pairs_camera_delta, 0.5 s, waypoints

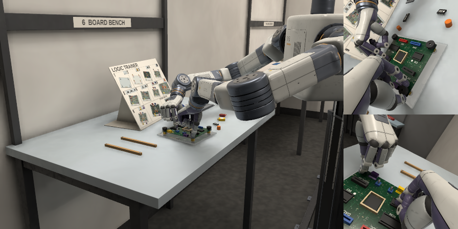R 17 47 1321, 8 99 -10, -51 -5 -86, 0, tips 21 44 80, 17 50 125, 6 43 75, -10 40 66, -22 39 60. L 82 71 1217, 1 96 26, 39 24 -89, 2, tips 6 -33 125, 25 -56 125, 7 -44 74, -10 -41 66, -22 -39 59. Base. Camera 433, 0 -96 -27

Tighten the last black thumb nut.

R: position x=-1 y=+14 z=+5 rotation rx=+0.7 ry=+0.0 rz=-0.6 thumb thumb_x=+1 thumb_y=+0 thumb_z=+1 index index_x=-2 index_y=+12 index_z=+2 middle middle_x=+0 middle_y=+0 middle_z=+0 ring ring_x=+0 ring_y=+0 ring_z=+1 little little_x=+0 little_y=+0 little_z=+0 | L: position x=-3 y=+2 z=+1 rotation rx=+0.0 ry=+0.1 rz=-0.1 grip=+7 thumb thumb_x=-2 thumb_y=+5 thumb_z=+0 index index_x=+1 index_y=-7 index_z=+0 middle middle_x=+0 middle_y=+0 middle_z=+0 ring ring_x=+0 ring_y=+0 ring_z=+0 little little_x=+0 little_y=+0 little_z=+0 | base forward=+0 left=+0 turn_left=+0.0
